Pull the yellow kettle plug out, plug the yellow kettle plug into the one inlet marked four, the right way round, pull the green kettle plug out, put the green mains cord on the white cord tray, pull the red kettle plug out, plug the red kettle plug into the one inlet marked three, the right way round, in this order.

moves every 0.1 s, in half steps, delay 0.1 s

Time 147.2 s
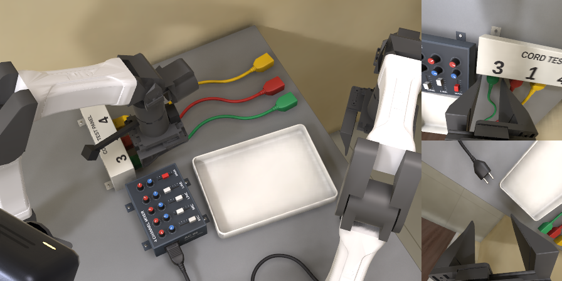C559 R565751385498600500406498534075 L453770397499600497458502591039

L500536506505496502465
L496522512505494502500
L495520510503490501500
L493520511
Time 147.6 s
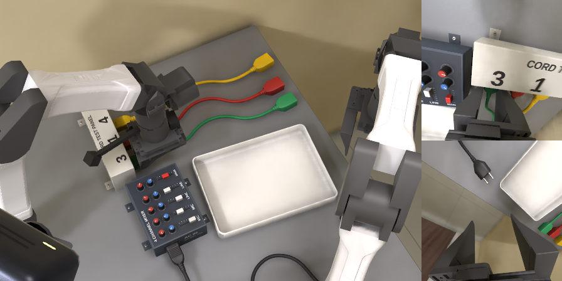C559 R565751385498600500406498534075 L453773398497600498457501590024

L495520510
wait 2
L575496551522510468500
L649472589541526439500
L704452615558538416500
L745436638569540399500
L750432647562504393500
L748430647554466390500
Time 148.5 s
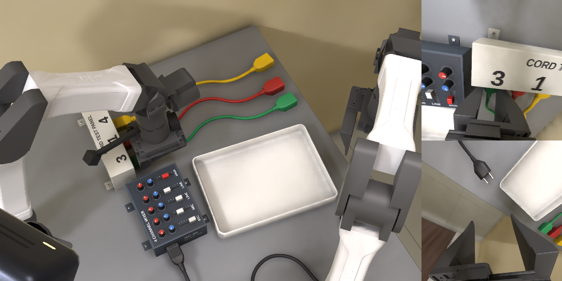C559 R565751385498600500406498534075 L454773397499600498461502592024

L747430648552458388500
L746430646554468390500
L747432644563512397500
L747432644574552401500
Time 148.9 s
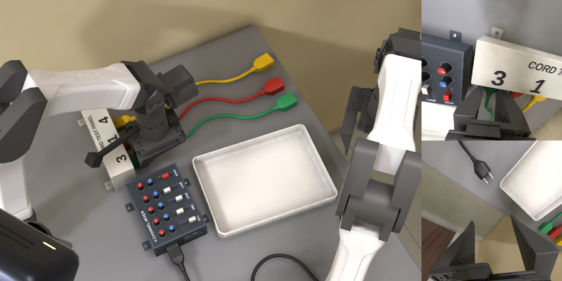C559 R565751385498600500406498534075 L454773398500600498452502588024

L747432644575560403500
L747432644571548400500
L744432647563502395500
L744432647552464390500
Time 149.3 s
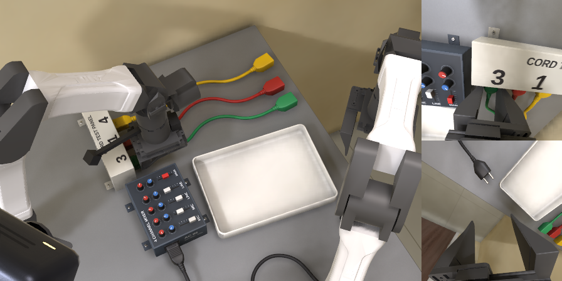C559 R565751385498600500406498534075 L455773397500600498462502592024

L744432647551456391500
L746432646552466390500
L747432644563512397500
L746432642572552402500
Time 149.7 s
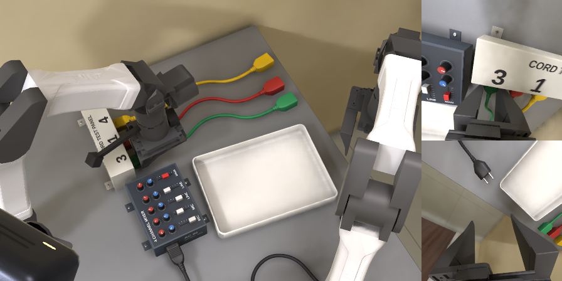C559 R565751385498600500406498534075 L455773398500600498452502588024

L746432642575560403500
L747432644572548402500
L746432646561502396500
L746432646553464392500
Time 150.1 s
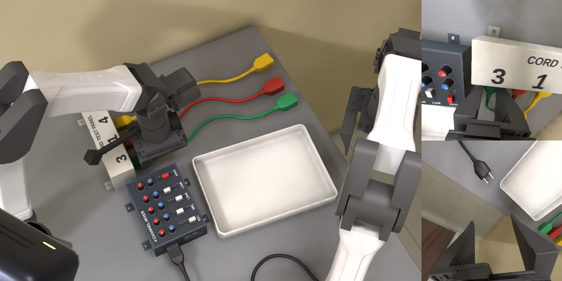C559 R565751385498600500406498534075 L455773397500600498462502592024

L746432646551456391500
L746430646553466392500
L747432644562512397500
L749432643572552402500
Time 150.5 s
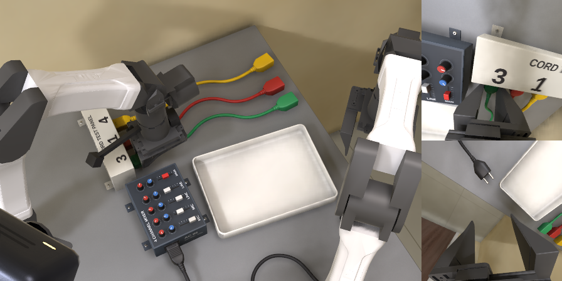C559 R565751385498600500406498534075 L455773398501600499453501588024

L749432643573560404500
L747432644572548402500
L746432646561502396500
L738436643550464395500
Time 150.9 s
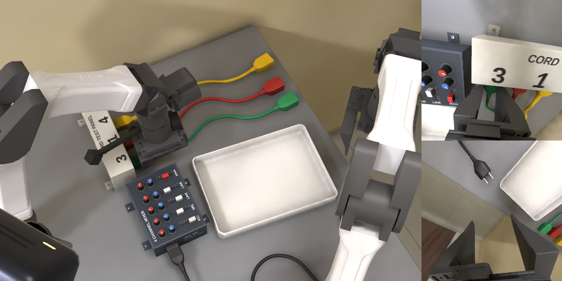C559 R565751385498600500406498534075 L456773397501600498462502593024

L695456619539454417500
L651476594532462437500
L643482585534508444500
L643482583540550446500
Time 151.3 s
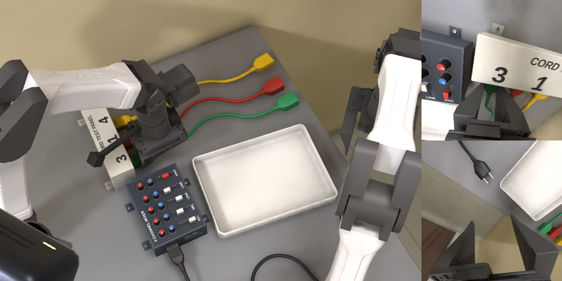C559 R565751385498600500406498534075 L455773398500600499452501588024

L645482582540558448500
hold
hold
L642482587537530445500
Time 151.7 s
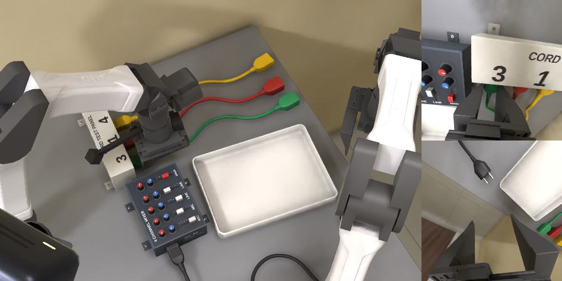C559 R565751385498600500406498534075 L455773398500600498464502593024

hold
L643482589536522443500
L649480593535490440500
L654478596532456437500
L641482590529448442500
L629486581527460447500
L627488576530508450500
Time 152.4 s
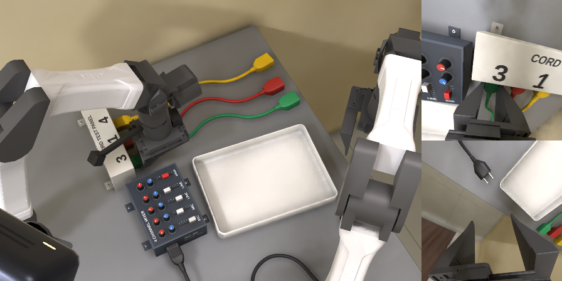C559 R565751385498600500406498534075 L455773399499600499451501587024

L626488572534554453500
L614492564529562459500
L599494559527548464500
L594496561523496464500
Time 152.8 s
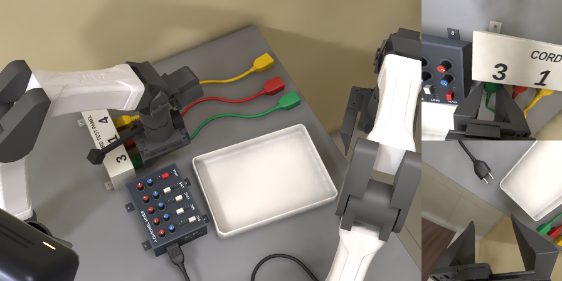C559 R565751385498600500406498534075 L456773398500600498466502594024

L592496563518450463500
L587496561517442466500
L584498554518456468500
L585498549520506469500
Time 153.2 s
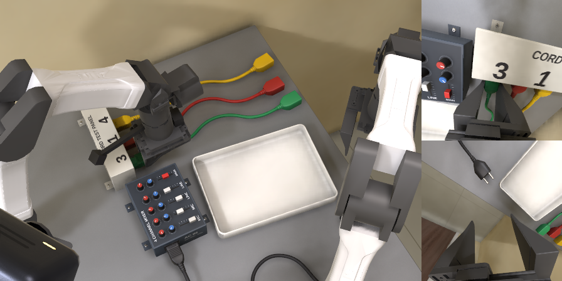C559 R565751385498600500406498534075 L456773399499600499453501588024

L584498547523552470500
L584498545521562471500
L582498546521548471500
L579498549518496469500
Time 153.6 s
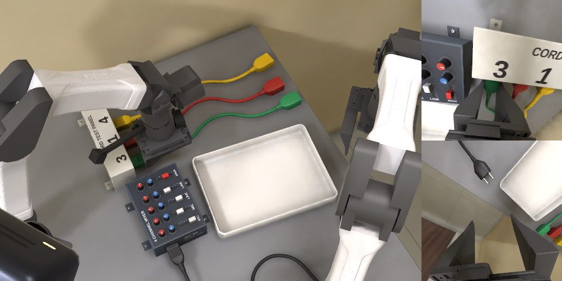C559 R565751385498600500406498534075 L457773398499600498466501594024

L576498553516450468500
L576498553516440468500
L576498548517454470500
L558500534514506480500
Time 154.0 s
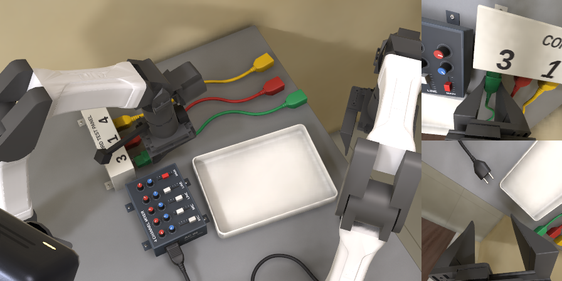C559 R565751385498600500406498534075 L462773402507600504451500587024

L532502518510550492500
L508504505503542501500
L492502495498516505500
L488502492494496507500
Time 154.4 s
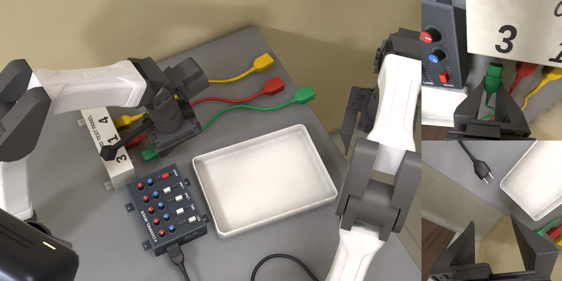C559 R565751385498600500406498534075 L463772404509599506462498592024

hold
L488502492
hold
hold
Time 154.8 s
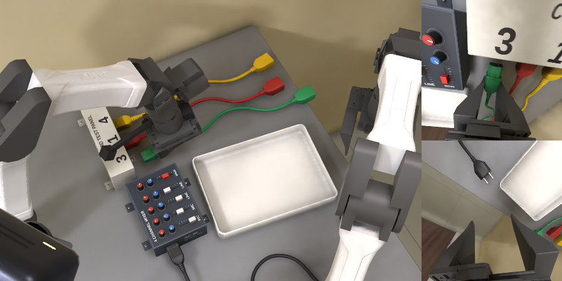C559 R565751385498600500406498534075 L462772403508600505460499591024

L499474496499496496500
L501448497500496489500
L504426499501496485500
L507404502504496481500
L512384504506496476500
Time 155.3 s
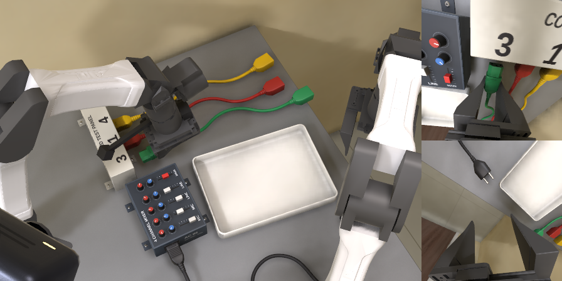C559 R565751385498600500406498534075 L462769403510599505459500591024

L514374503508496476500
L510366498506496476500
L507356495506496476500
L503342492507496474500
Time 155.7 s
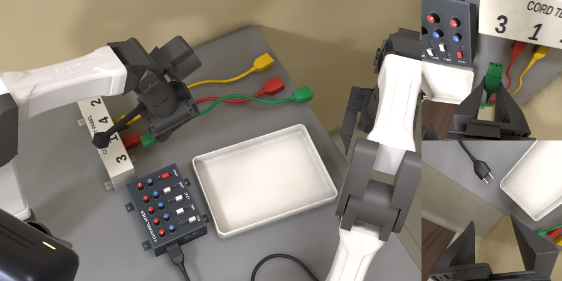C559 R565751385498600500406498534075 L465753405520597510459499591024

L498332490508498471500
L492328484508504471500
L487334477508510471500
L490352461505520474500
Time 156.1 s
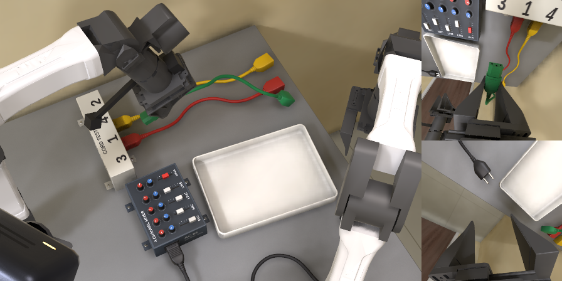C559 R565751385498600500406498534075 L467731405534593517459498591024

L492372445504528477500
L496394439504534481500
L502412437504540483500
L506428436503544484500
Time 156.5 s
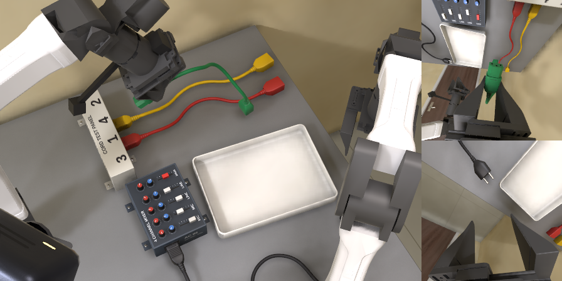C559 R565751385498600500406498534075 L467716400543589515469499595024

L507442440501548487500
L504464438498550490500
L504484437498550494500
L502496437497548497500
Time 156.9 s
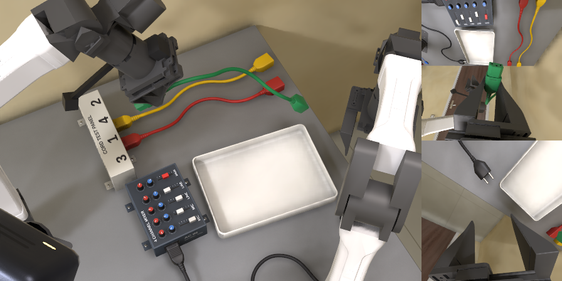C559 R565751385498600500406498534075 L469712394547588506488499599024

L503500441497544497500
L499502447497540497500
L497500454497534497500
L496496461497528497500
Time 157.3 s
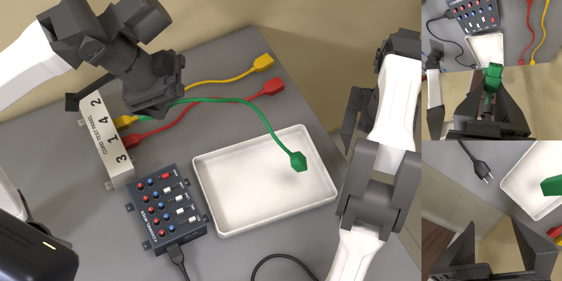C559 R565751385498600500406498534075 L470714389547588498504500600024

L496494467497522497500
hold
hold
hold
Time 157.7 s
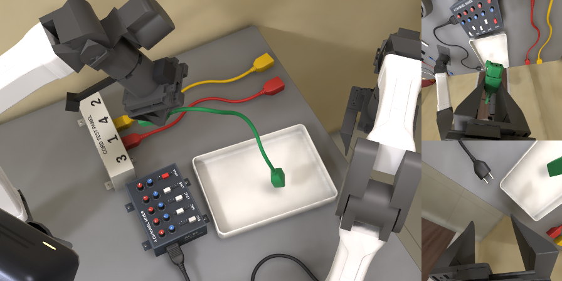C559 R565751385498600500406498534075 L470714387547588495510501599024

hold
hold
hold
hold
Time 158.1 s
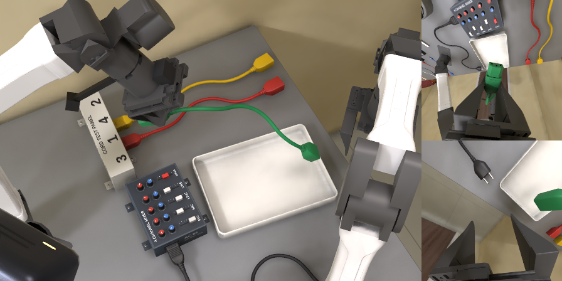C559 R565751385498600500406498534075 L470714387547588494511501599024

hold
hold
hold
hold
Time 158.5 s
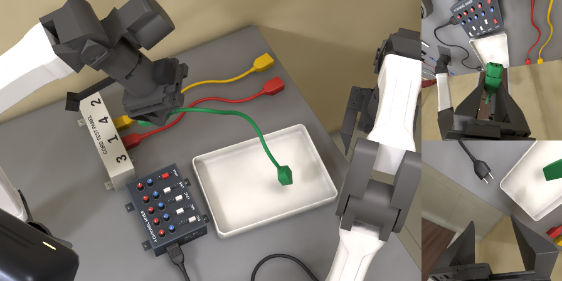C559 R565751385498600500406498534075 L470714387547588494511501599024

hold
hold
hold
hold
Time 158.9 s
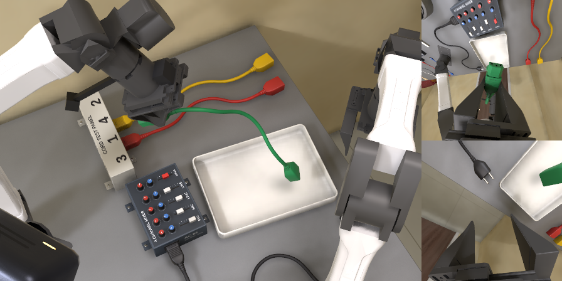C559 R565751385498600500406498534075 L470714387547588494511501599024

hold
hold
hold
hold
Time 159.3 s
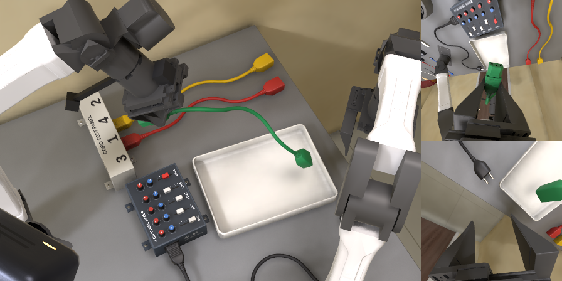C559 R565751385498600500406498534075 L470714387547588494511501599024

hold
hold
hold
hold
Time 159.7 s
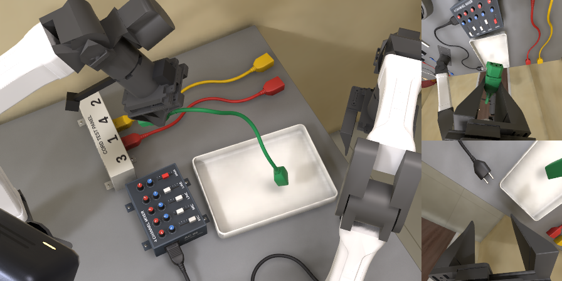C559 R565751385498600500406498534075 L470714387547588494511501599024

hold
hold
hold
hold
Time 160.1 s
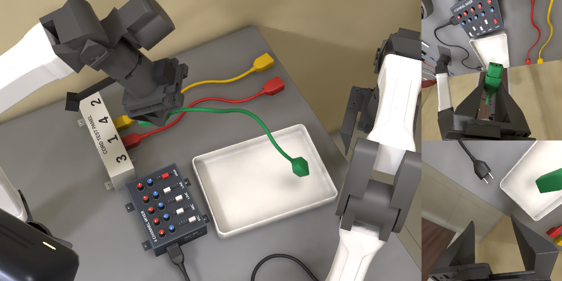C559 R565751385498600500406498534075 L470714387547588494511501599024

hold
hold
hold
hold
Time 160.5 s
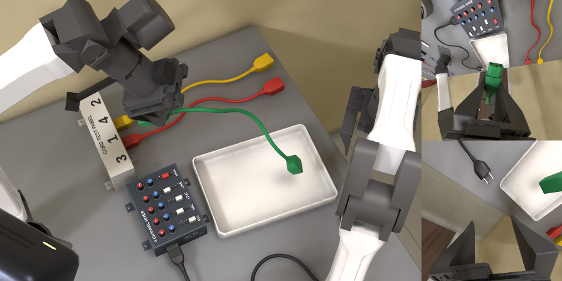C559 R565751385498600500406498534075 L470714387547588494511501599024

hold
hold
hold
hold
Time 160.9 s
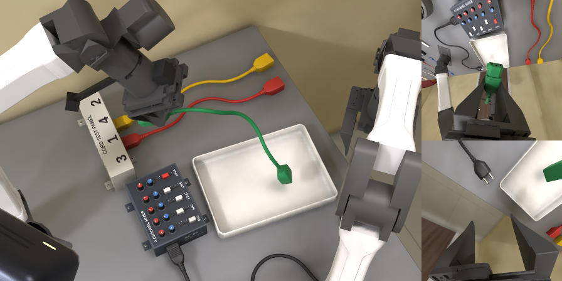C559 R565751385498600500406498534075 L470714387547588494511501599024

hold
hold
hold
hold
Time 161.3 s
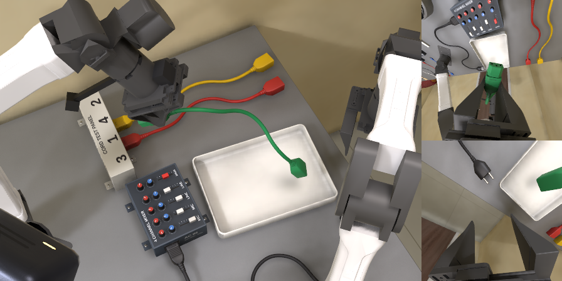C559 R565751385498600500406498534075 L470714387547588494511501599024

hold
hold
hold
hold
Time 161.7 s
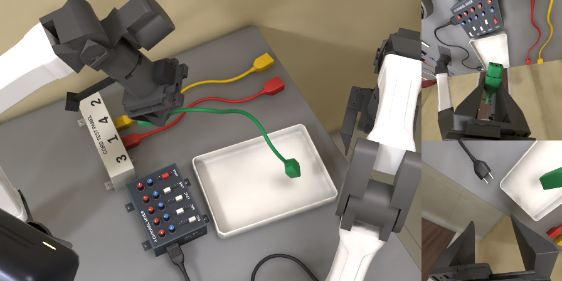C559 R565751385498600500406498534075 L470714387547588494511501599024

hold
hold
hold
hold
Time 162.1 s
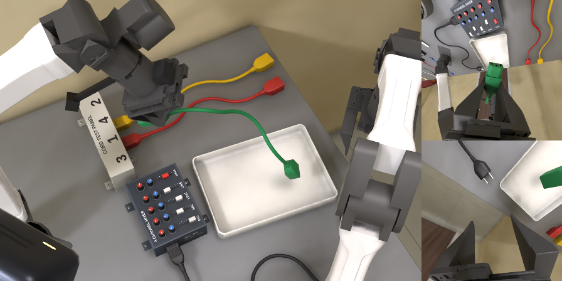C559 R565751385498600500406498534075 L470714387547588494511501599024

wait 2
L505510496505506496500
L516532509512502498500
L527574515509498507500
L539602524505492513500
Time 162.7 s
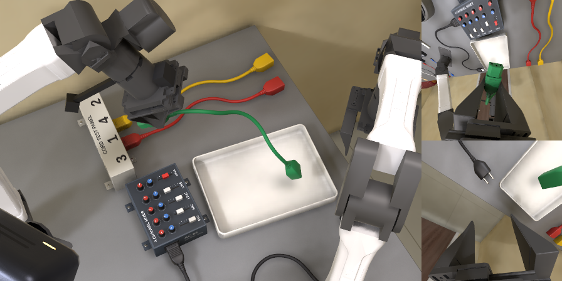C559 R565751385498600500406498534075 L470718386544590493511502599024

L548608525506484515500
L555606522504478516500
L571594518508472514500
L580576514511464511500
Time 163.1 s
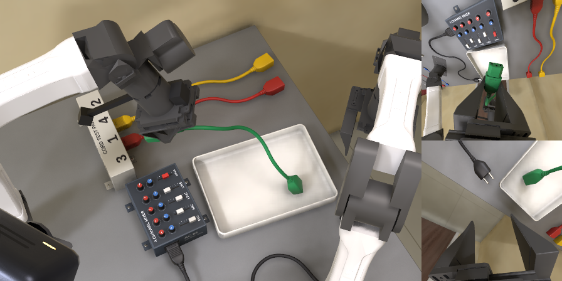C559 R565751385498600500406498534075 L473732387534594495507503600024

L585570510512454510500
L584570507511444511500
L582568503509434512500
L580566497508426510500
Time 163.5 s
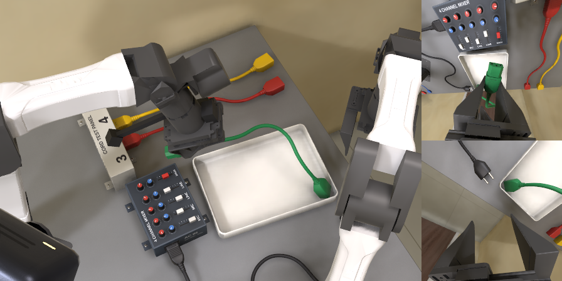C559 R565751385498600500406498534075 L481744386524597501490501599024

L568564487505420513500
L554564479502418516500
L550566475498416518500
L548568473496418517500
